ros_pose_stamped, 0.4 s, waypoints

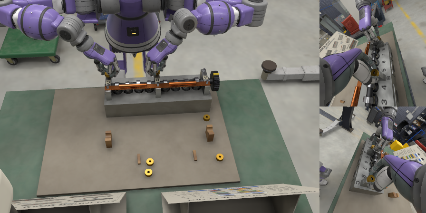R 352 -105 156, 0 -1 -100, 27 96 -1, 20, tips 15 30 124, 24 66 125, 6 65 125, -10 40 61. L 354 83 157, 0 0 -100, -43 90 0, 22, tips 15 -28 124, 24 -65 126, 6 -64 125, -10 -40 66. Base. Camera 1259 4 1001, -65 7 -76, 9 100 1
right_pose: {position: {x: 0.3516, y: -0.1052, z: 0.1560}, orientation: {x: 0.138, y: 0.990, z: -0.004, w: 0.002}}
right_gripper: {position: 0.0204}
right_thumb: {thumb_x: 0.0152, thumb_y: 0.0298, thumb_z: 0.1240}
right_index: {index_x: 0.0244, index_y: 0.0656, index_z: 0.1255}
right_middle: {middle_x: 0.0065, middle_y: 0.0649, middle_z: 0.1251}
right_ring: {ring_x: -0.0100, ring_y: 0.0400, ring_z: 0.0615}
left_pose: {position: {x: 0.3540, y: 0.0832, z: 0.1571}, orientation: {x: -0.222, y: 0.975, z: 0.001, w: 0.003}}
left_gripper: {position: 0.0216}
left_thumb: {thumb_x: 0.0153, thumb_y: -0.0278, thumb_z: 0.1244}
left_index: {index_x: 0.0237, index_y: -0.0648, index_z: 0.1255}
left_middle: {middle_x: 0.0058, middle_y: -0.0640, middle_z: 0.1254}
left_ring: {ring_x: -0.0101, ring_y: -0.0403, ring_z: 0.0661}
base: {forward: 0.0000, left: 0.0000, turn_left: 0.000}

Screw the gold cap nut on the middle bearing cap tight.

right_pose: {position: {x: 0.3527, y: -0.1045, z: 0.1556}, orientation: {x: -0.123, y: 0.992, z: -0.003, w: 0.003}}
right_gripper: {position: 0.0251}
right_thumb: {thumb_x: 0.0152, thumb_y: 0.0288, thumb_z: 0.1240}
right_index: {index_x: 0.0243, index_y: 0.0682, index_z: 0.1254}
right_middle: {middle_x: 0.0064, middle_y: 0.0675, middle_z: 0.1250}
right_ring: {ring_x: -0.0100, ring_y: 0.0401, ring_z: 0.0619}
left_pose: {position: {x: 0.3554, y: 0.0844, z: 0.1563}, orientation: {x: 0.076, y: 0.997, z: 0.002, w: 0.004}}
left_gripper: {position: 0.0038}
left_thumb: {thumb_x: 0.0162, thumb_y: -0.0388, thumb_z: 0.1215}
left_index: {index_x: 0.0230, index_y: -0.0595, index_z: 0.1238}
left_middle: {middle_x: 0.0058, middle_y: -0.0599, middle_z: 0.1233}
left_ring: {ring_x: -0.0101, ring_y: -0.0403, ring_z: 0.0631}
base: {forward: 0.0000, left: 0.0001, turn_left: 0.000}
